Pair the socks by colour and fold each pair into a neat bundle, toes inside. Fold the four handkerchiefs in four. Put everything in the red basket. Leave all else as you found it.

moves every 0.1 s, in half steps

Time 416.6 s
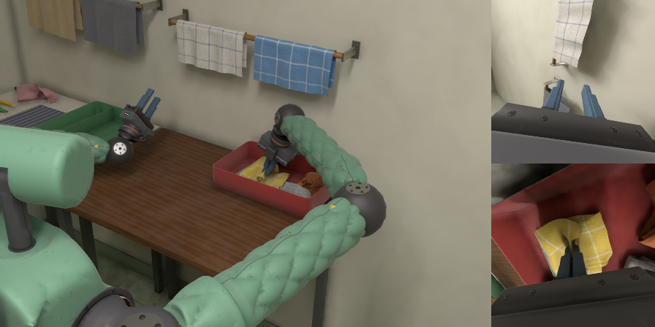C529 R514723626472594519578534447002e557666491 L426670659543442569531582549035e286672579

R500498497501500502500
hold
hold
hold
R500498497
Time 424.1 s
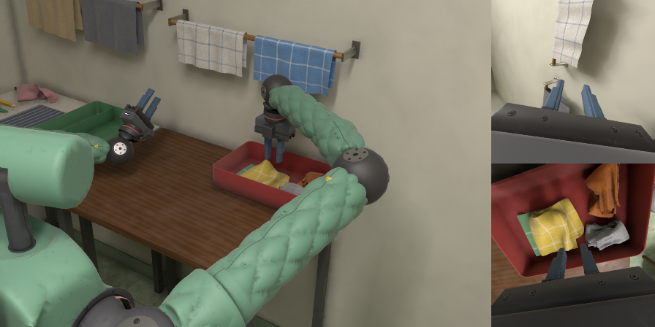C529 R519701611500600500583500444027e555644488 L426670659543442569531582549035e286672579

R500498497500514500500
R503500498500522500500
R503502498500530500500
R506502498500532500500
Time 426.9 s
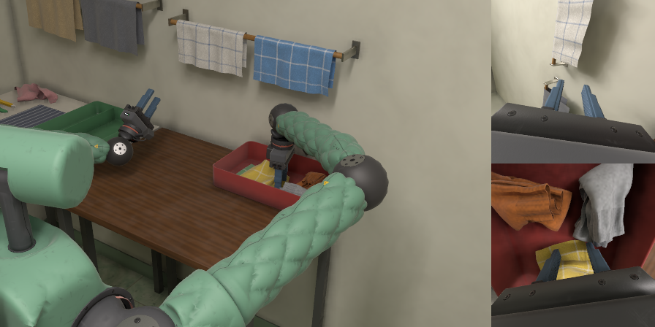C529 R525724612500600499469499405049e555649489 L426670659543442569531582549035e286672579

hold
hold
hold
R496504498
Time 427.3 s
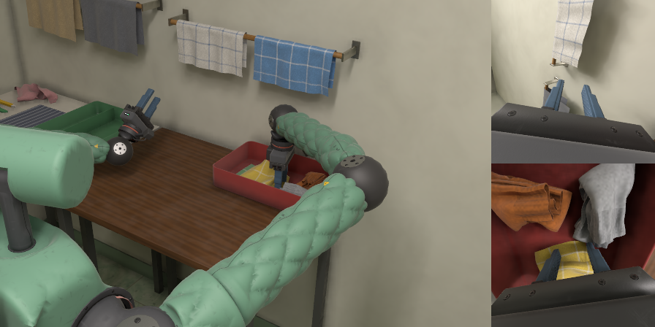C529 R525724611500600499469499405049e555649489 L426670659543442569531582549035e286672579

R493512497
hold
hold
R500496497
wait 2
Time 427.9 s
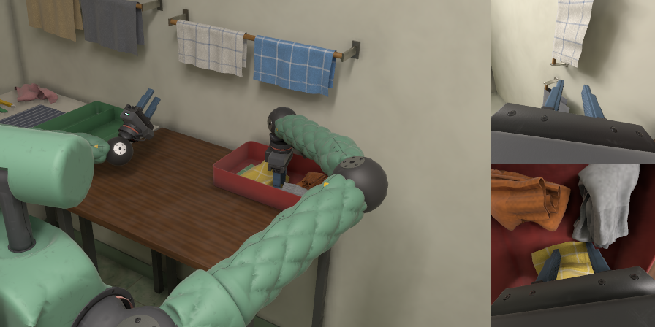C529 R524726611500600499469499405049e555650489 L426670659543442569531582549035e286672579

R500500497
R500502497
R500504497
R500504497
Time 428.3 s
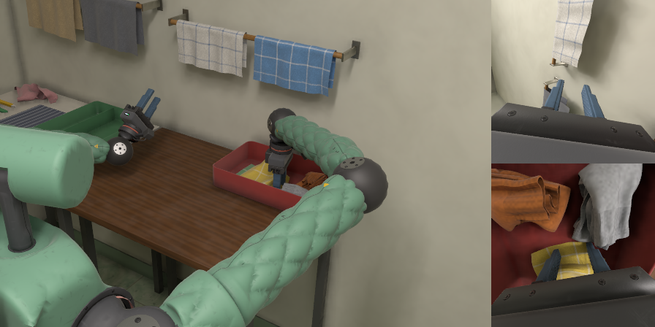C529 R524727611500600500469499405049e555650490 L426670659543442569531582549035e286672579

R500504497
R500506497
hold
R500504497500500500500
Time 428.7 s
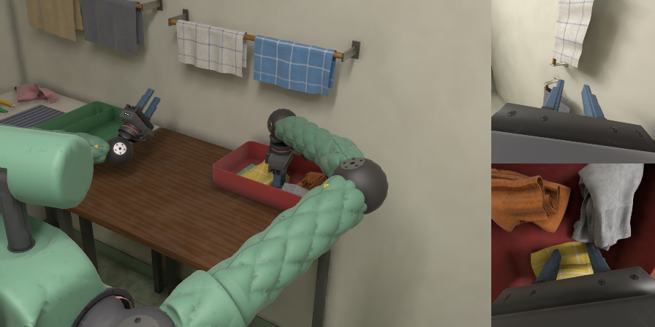C529 R524727611500600500469500405049e556650489 L426670659543442569531582549035e286672579

hold
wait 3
R499504496498500501493
hold
hold
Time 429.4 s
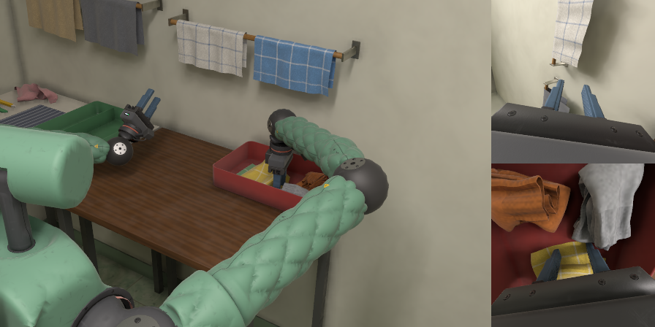C529 R524727611500600500469500405048e556650489 L426670659543442569531582549035e286672579

hold
R499502496497500500493
R499504496
R499504496498500501493
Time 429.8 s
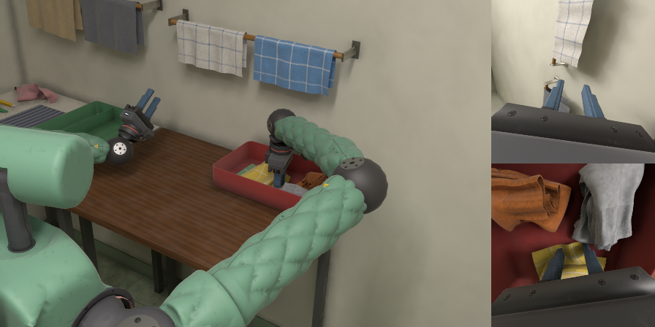C529 R524727612500600500468500405030e555650490 L426670659543442569531582549035e286672579

hold
R501504494500500500493
hold
R499504496497500500493
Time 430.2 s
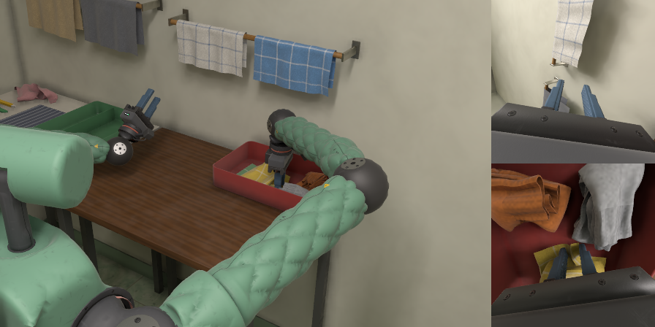C529 R524727612500600501468501405017e556650489 L426670659543442569531582549035e286672579

hold
R499504496498498501493
hold
R501504494498500501496
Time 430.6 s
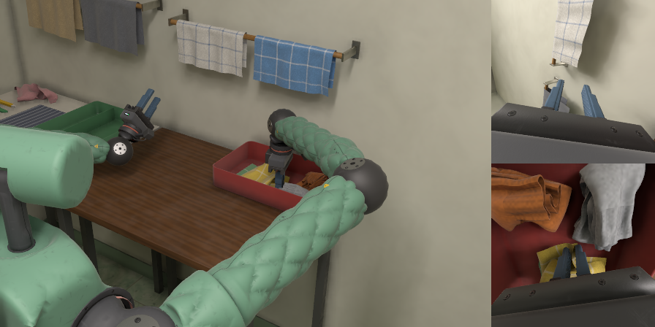C529 R524727612500600501469500405006e556651489 L426670659543442569531582549035e286672579

hold
R499504496500500500497
hold
hold
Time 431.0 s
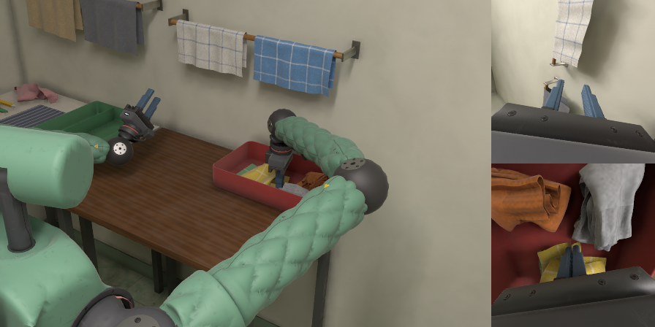C529 R524727612500600501469501405002e556651489 L426670659543442569531582549035e286672579

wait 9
R498496497 L499496496498502501495
R494486499 L500496493496504501500
R491470501 L500496490491508501500
R487454502 L501496487488510501500
